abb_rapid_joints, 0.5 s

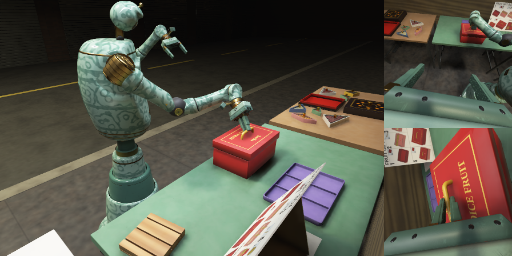R joints 48 -12 5 62 -22 -118 3, 584 -321 161, 10 -75 -65, -43 56 -71, 11. L joints -2 70 45 122 -101 103 -61, 367 363 418, 51 -58 -63, -82 -56 -13, 110. Torso joints 420. Base. Camera 159 -1286 637, 16 90 -41, 98 -18 -1
T_ROB_R: MoveAbsJ [48.4,-12.2,5.0,61.6,-22.4,-118.0,3.2], vmax, fine, tool0;
T_ROB_R: g_MoveTo 11.1;
T_ROB_L: MoveAbsJ [-1.7,70.4,44.5,121.7,-100.6,102.8,-60.5], vmax, fine, tool0;
T_ROB_L: g_MoveTo 110.0;
Set_torso [420.3];
Set_base [0.0,0.0,0.0];

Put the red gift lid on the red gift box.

T_ROB_R: MoveAbsJ [47.4,-11.7,4.4,57.5,-23.2,-114.6,6.0], vmax, fine, tool0;
T_ROB_R: g_MoveTo 0.0;
